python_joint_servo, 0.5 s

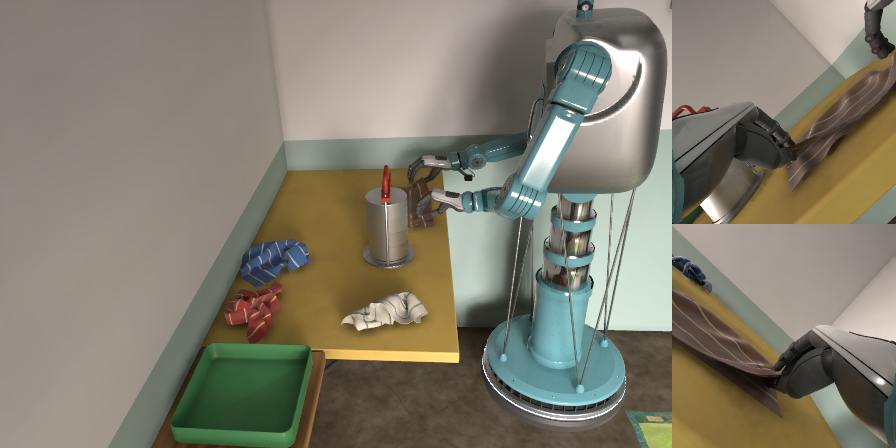R joints 1 8 -15 80 -4 4 11, 508 -154 31, 64 16 -75, 73 18 66, 10, tips 15 35 124, 21 59 125, 4 60 125. L joints 25 22 -85 85 -60 -73 111, 436 81 32, 67 1 -75, -75 -1 -67, 0, tips 15 -40 124, 21 -54 126, 4 -54 125. Torso joints 390. Base. Camera 156 1593 865, 31 -82 -48, -95 -31 -8
right.servo_j([0.013, 0.138, -0.254, 1.389, -0.074, 0.071, 0.190])
right.gripper.move(0.010)
right.move_thumb(0.015, 0.035, 0.124)
right.move_index(0.021, 0.059, 0.125)
right.move_middle(0.004, 0.060, 0.125)
left.servo_j([0.436, 0.385, -1.482, 1.486, -1.048, -1.266, 1.936])
left.gripper.move(0.000)
left.move_thumb(0.015, -0.040, 0.124)
left.move_index(0.021, -0.054, 0.126)
left.move_middle(0.004, -0.054, 0.125)
torso.move(0.390)
base.move(0.000, 0.000, 0.000)

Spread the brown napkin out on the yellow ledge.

right.servo_j([-0.145, 0.203, -0.229, 1.569, -0.060, 0.058, 0.201])
right.gripper.move(0.024)
right.move_thumb(0.015, 0.027, 0.124)
right.move_index(0.021, 0.067, 0.125)
right.move_middle(0.004, 0.067, 0.125)
left.servo_j([0.369, 0.428, -1.522, 1.613, -1.097, -1.361, 1.898])
left.gripper.move(0.017)
left.move_thumb(0.015, -0.031, 0.124)
left.move_index(0.021, -0.062, 0.125)
left.move_middle(0.004, -0.062, 0.125)
